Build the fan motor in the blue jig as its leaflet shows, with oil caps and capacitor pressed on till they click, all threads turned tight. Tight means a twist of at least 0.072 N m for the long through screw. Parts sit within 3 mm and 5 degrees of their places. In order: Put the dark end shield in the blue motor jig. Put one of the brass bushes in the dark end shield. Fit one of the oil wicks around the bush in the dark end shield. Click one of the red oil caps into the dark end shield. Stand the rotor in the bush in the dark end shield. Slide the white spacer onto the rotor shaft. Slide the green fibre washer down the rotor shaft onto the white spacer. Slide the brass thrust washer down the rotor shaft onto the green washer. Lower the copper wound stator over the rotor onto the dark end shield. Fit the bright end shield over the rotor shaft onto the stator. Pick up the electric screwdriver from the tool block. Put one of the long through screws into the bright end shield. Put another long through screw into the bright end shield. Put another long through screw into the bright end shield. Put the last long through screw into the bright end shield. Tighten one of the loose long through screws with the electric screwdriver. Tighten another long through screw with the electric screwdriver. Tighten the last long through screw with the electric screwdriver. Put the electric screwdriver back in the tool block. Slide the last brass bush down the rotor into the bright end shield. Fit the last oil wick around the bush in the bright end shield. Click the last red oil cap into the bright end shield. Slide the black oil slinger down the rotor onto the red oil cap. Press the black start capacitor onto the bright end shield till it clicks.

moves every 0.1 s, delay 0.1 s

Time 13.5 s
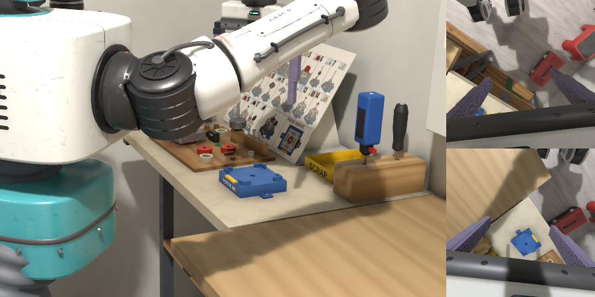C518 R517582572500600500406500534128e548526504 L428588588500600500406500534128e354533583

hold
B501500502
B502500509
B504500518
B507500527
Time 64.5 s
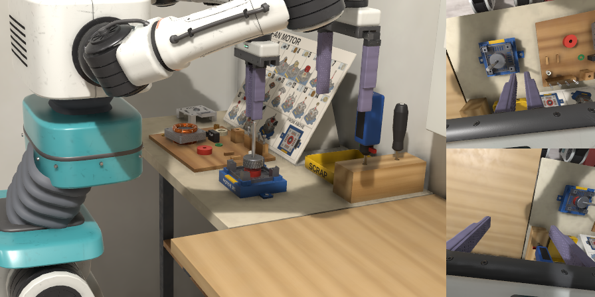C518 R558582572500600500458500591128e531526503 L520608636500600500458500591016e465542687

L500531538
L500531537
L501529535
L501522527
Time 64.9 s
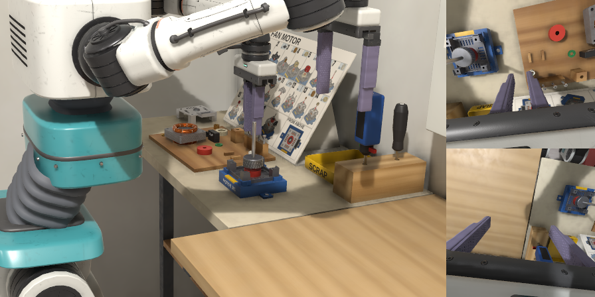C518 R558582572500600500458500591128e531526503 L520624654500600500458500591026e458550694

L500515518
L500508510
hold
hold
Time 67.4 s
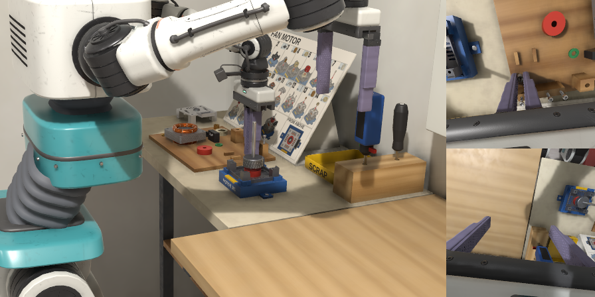C518 R558582572500600500458500591128e531526503 L521639661500600500457500590013e456558696

L500472487
L500466477
L500465469e511480491
L499468464
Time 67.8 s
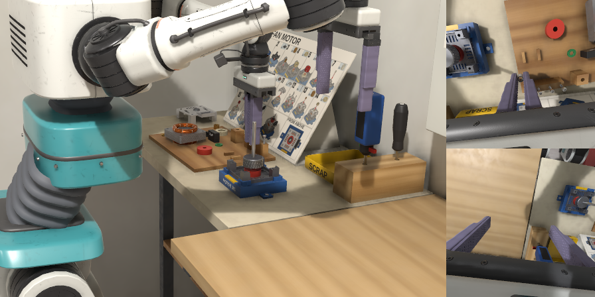C518 R558582572500600500458500591128e531526503 L521628655500600500457500590013e457553695

L499470462
L499470462
L499470462
L500470462
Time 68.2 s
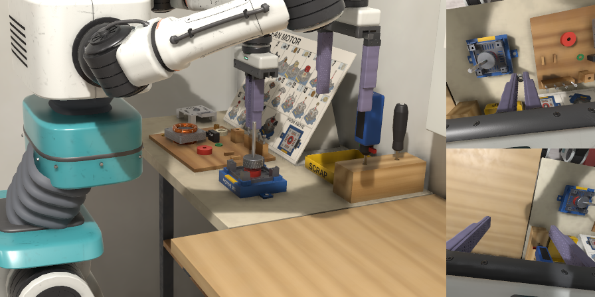C518 R558582572500600500458500591128e531526503 L520616641500600501457500590013e464545689

L500470463
L500473465
L499487474
L500500485
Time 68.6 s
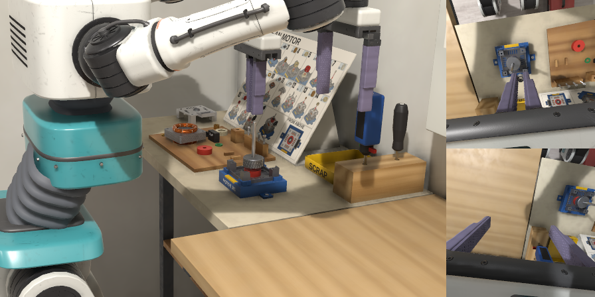C518 R558582572500600500458500591128e531526503 L520601622500600501457499590013e471538679

L500504494
L500502498
hold
hold
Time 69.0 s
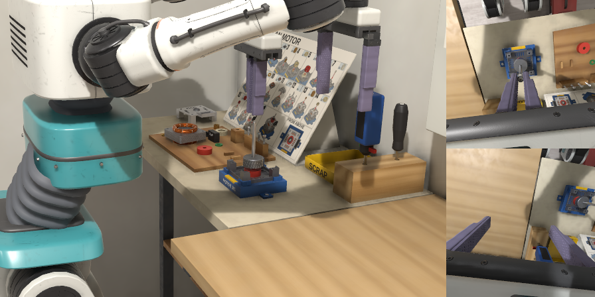C518 R558582572500600500458500591128e531526503 L520601618500600500457500590013e473538677

L500506501
L500511501
L500511501
L500510500
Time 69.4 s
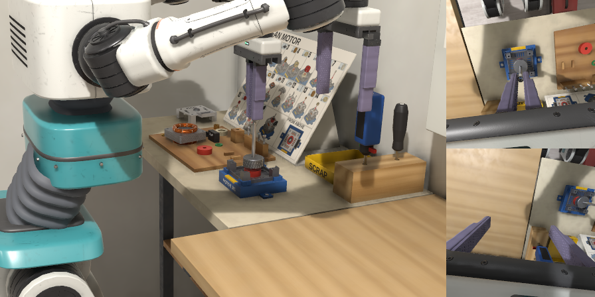C518 R558582572500600500458500591128e531526503 L520604618500600500457500590013e473539677

L500514500
L500520500
L500525500
L500527500
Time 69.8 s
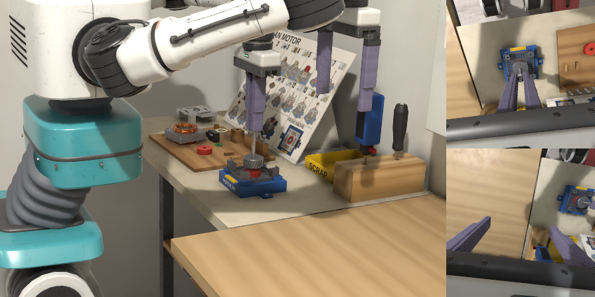C518 R558582572500600500458500591128e531526503 L520610618500600500457500590013e473543678

L501527500e501510501
L500526500
L500519500
L500512500
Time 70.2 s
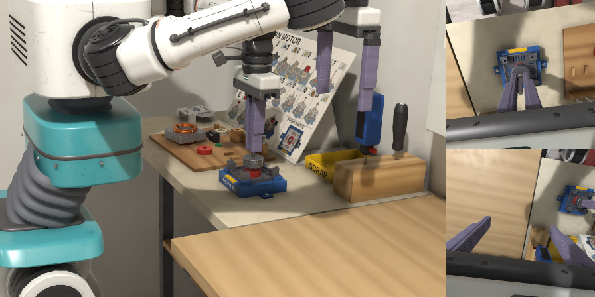C518 R558582572500600500458500591128e531526503 L520623618500600500457500590013e474548678

L500505500
hold
hold
L500501500500501500510
hold
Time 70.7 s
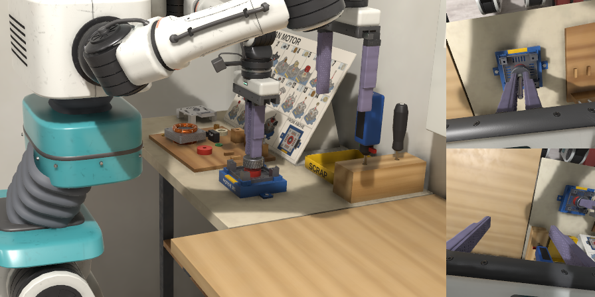C518 R558582572500600500458500591128e531526503 L520625618500600500457500590013e474549678

hold
hold
hold
hold
L500490500
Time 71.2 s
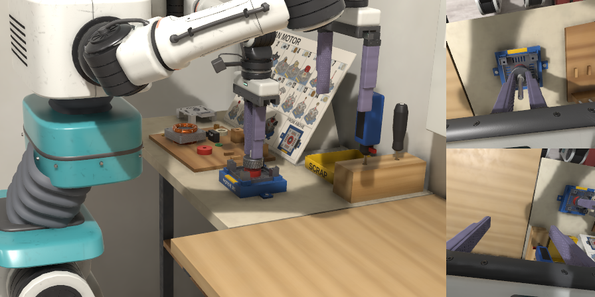C518 R558582572500600500458500591128e531526503 L520625618500600500458500591023e474549678

L500477500
L500463500
L500453500
L500447500
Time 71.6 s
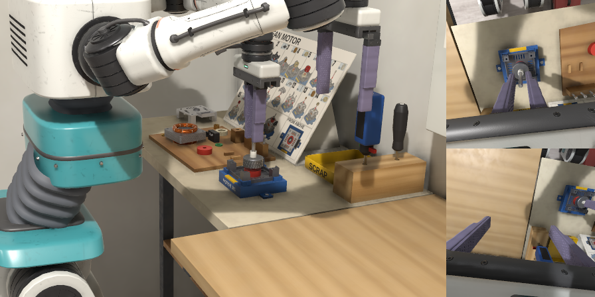C518 R558582572500600500458500591128e531526503 L520613618500600500458500591023e474545678

L499450502500499500500
L497466509500495501500
L495484517500490501500
L494501523500485500500
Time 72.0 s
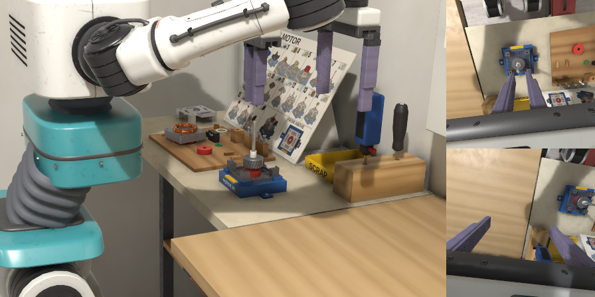C518 R558582572500600500458500591128e531526503 L519595621500600500453500588023e471535678

L492512525500483500509
L491517527500482500500e483506520
L492518528500482500500e481505520
L492517529500482500500
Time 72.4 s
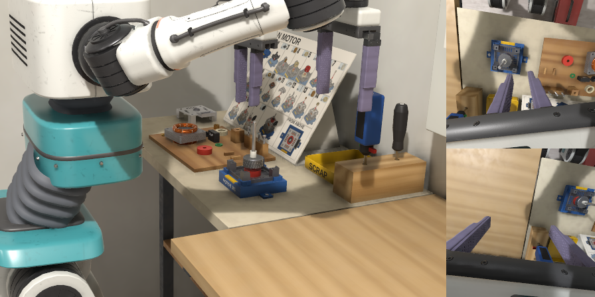C518 R558582572500600500458500591128e531526503 L515600633500600500432500573032e465537686

L491517529500482501500
L491517529500482501500
L492518528500482500500
L491518528500482500500
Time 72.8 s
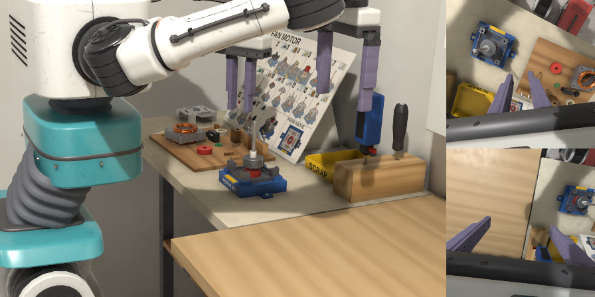C518 R558582572500600500458500591128e531526503 L512607644500600500416500555032e456540694

L491517529500483500500
L491517529500483500500
L491517528501482500500
L492517528501482500500
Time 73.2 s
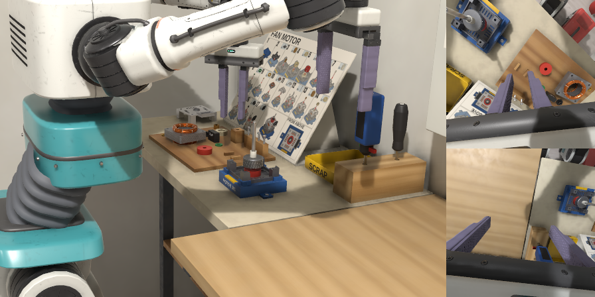C518 R558582572500600500458500591128e531526503 L508615657500600500405500530032e447545701

L492517529500482500500
L491517529500482500500e481504508
L491517528500482500500
L492516528500483500500
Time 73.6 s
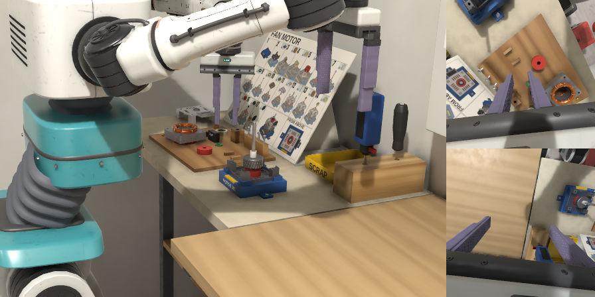C518 R558582572500600500458500591128e531526503 L505622669500600500400500503032e439548705

L492516527500484500500
L493513521501486500500
L495509515501490500500
L498504508
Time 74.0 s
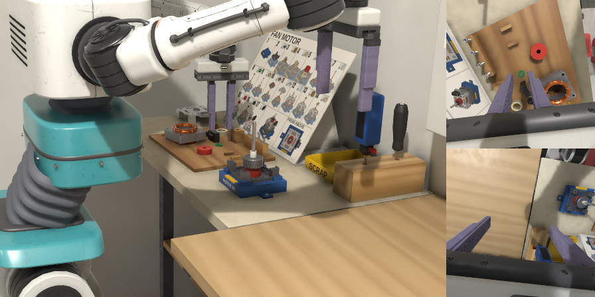C518 R558582572500600500458500591128e531526503 L501629680500600500402500478032e432551707

L500501502500499500500
hold
hold
L500506500
L499513500
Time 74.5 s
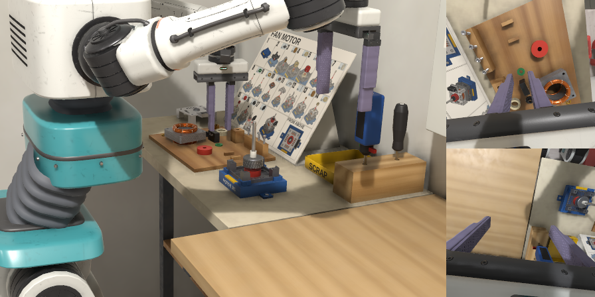C518 R558582572500600500458500591128e531526503 L501630682500600500403500474032e431551708

L499519500
L500521500
L500516500
L500510500
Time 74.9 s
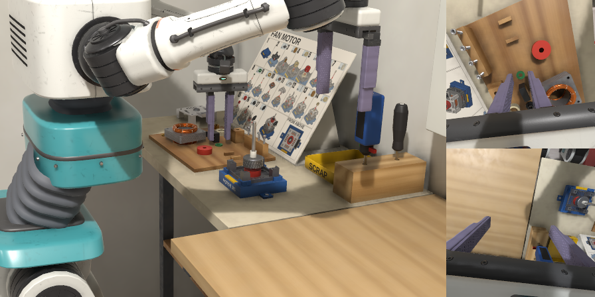C518 R558582572500600500458500591128e531526503 L501637682500600500403500474032e432554707

L500504500
hold
L500500500500500500468
hold
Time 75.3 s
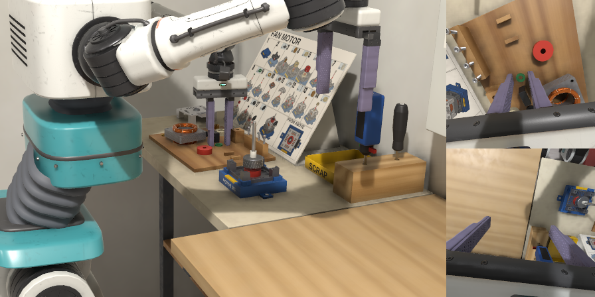C518 R558582572500600500458500591128e531526503 L501640682500600500403500474032e432555707

hold
hold
hold
hold
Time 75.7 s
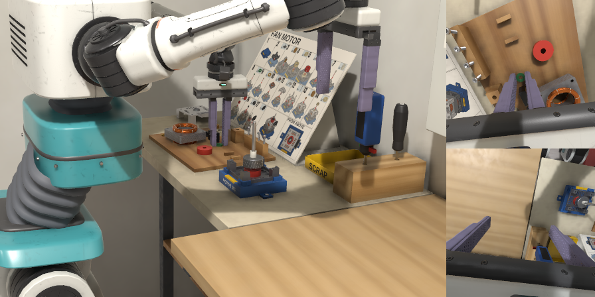C518 R558582572500600500458500591128e531526503 L501640682500600500403500474018e432555707

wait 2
L500490500
L500479499
L502470491500502500500
L505468484500504500500
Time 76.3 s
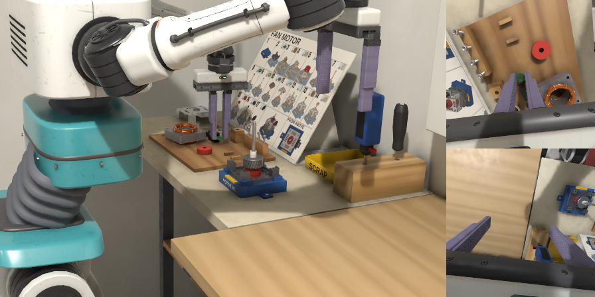C518 R558582572500600500458500591128e531526503 L501634682500600500403500474018e431554708

L506476482500510500500e509488497
L505487483500515501500e512492496
L506491479500517501500e515495495
L508488475499518500500e516494494
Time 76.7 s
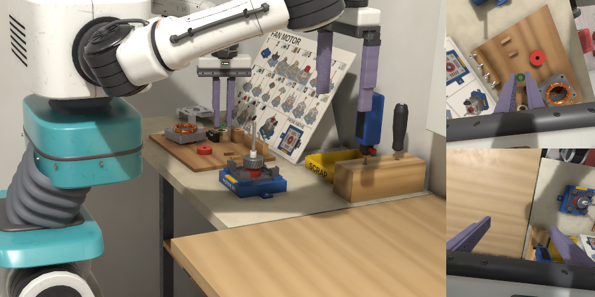C518 R558582572500600500458500591128e531526503 L503625674500600500400500491018e435549706

L509487472500518500500
L509487471500518500500
L509486472500518500500
L509486472499517500500
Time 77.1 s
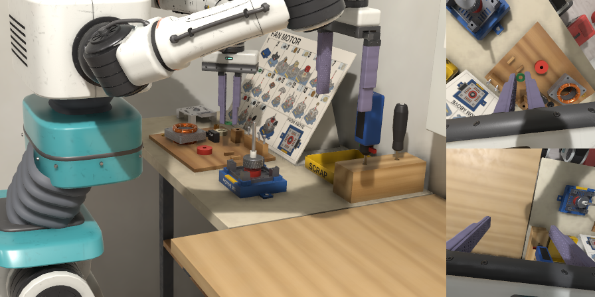C518 R558582572500600500458500591128e531526503 L506620663500600501401500516018e443547703

L508487472499517500500
L508487472500518500500
L509487472500518500500
L509486472500517500500
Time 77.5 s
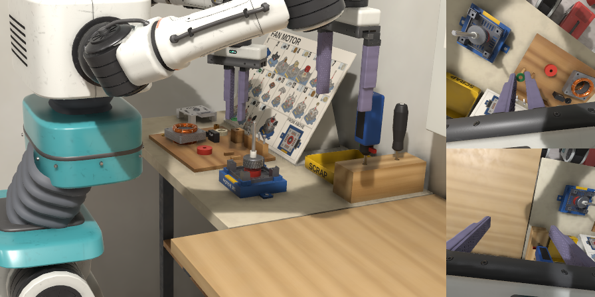C518 R558582572500600500458500591128e531526503 L510614651500600500409500542018e452544698

L509487472499517500500e518489485
L509487472499518500500e518490484
L509487471500518499500
L509486471500517499500
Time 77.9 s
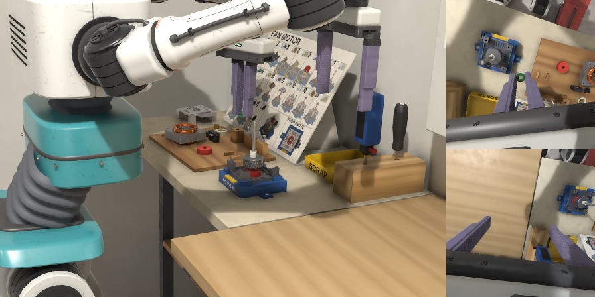C518 R558582572500600500458500591128e531526503 L514607637500600500426500568018e460540691

L508486472500517500500
L508487473500518500500
L507490478500518500500
L505493483500516500500
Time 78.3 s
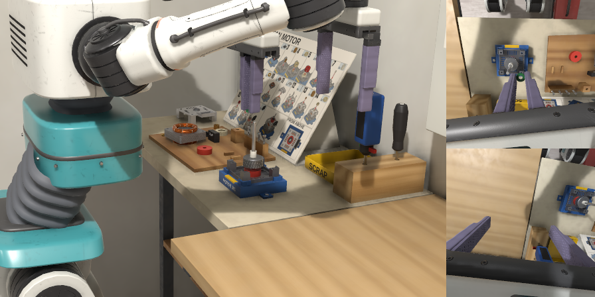C518 R558582572500600500458500591128e531526503 L517602626500600500444500583018e468538682

L504501486499509500500
L504507488
L503506493
L501502498500500499500
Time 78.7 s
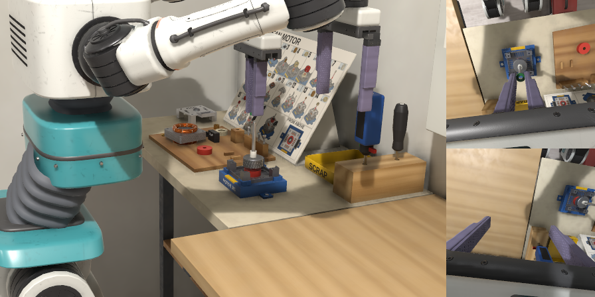C518 R558582572500600500458500591128e531526503 L520602618500600500457500590018e472538678

hold
hold
L500505500
L500510500
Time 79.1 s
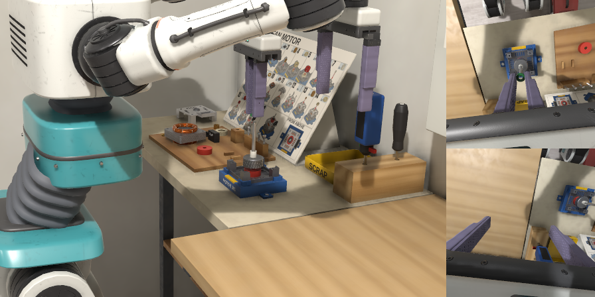C518 R558582572500600500458500591128e531526503 L520602618501600500457501591018e472538677

L500512501
L500512500
L500518500
L500525500
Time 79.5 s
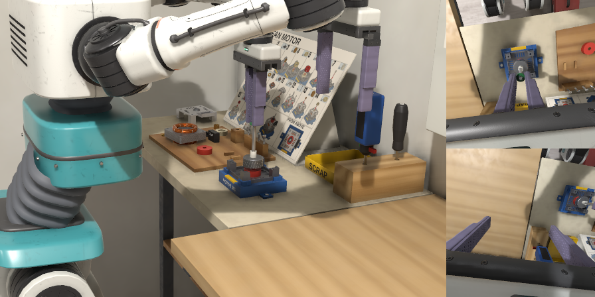C518 R558582572500600500458500591128e531526503 L520607618501600500457501590018e473541678

L500528500
L500528500
L500522500
L500513500
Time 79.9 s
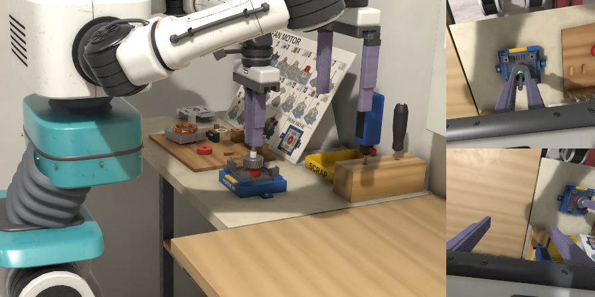C518 R558582572500600500458500591128e531526503 L520620618500600500457500590018e474547678

L500506500
hold
hold
L500501500501500501510
hold
